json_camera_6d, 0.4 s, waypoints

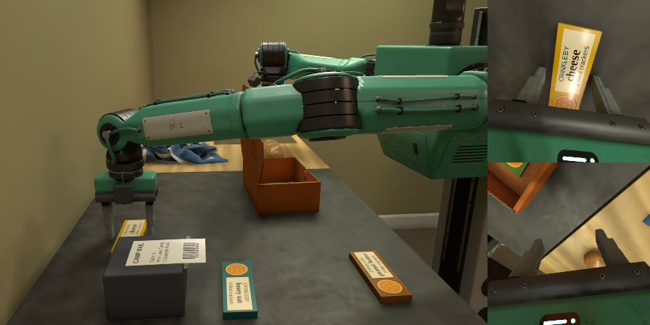R 83 -99 1202, 0 96 28, -89 -13 45, 76. L -226 139 821, -1 96 29, 100 -1 9, 66. Base. Camera 382, 0 -96 -28
{"right": {"position": [0.083, -0.099, 1.202], "rotation": [-0.466, 0.244, -0.851, -0.885, -0.127, 0.448], "gripper": 0.076}, "left": {"position": [-0.226, 0.139, 0.821], "rotation": [-0.089, -0.285, 0.954, 0.996, -0.014, 0.088], "gripper": 0.066}, "base": [0.000, 0.000, 0.000]}

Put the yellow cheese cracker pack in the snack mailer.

{"right": {"position": [0.083, -0.099, 1.202], "rotation": [-0.466, 0.245, -0.850, -0.885, -0.127, 0.448], "gripper": 0.076}, "left": {"position": [-0.226, 0.139, 0.821], "rotation": [-0.089, -0.285, 0.954, 0.996, -0.014, 0.088], "gripper": 0.059}, "base": [0.000, 0.000, 0.000]}
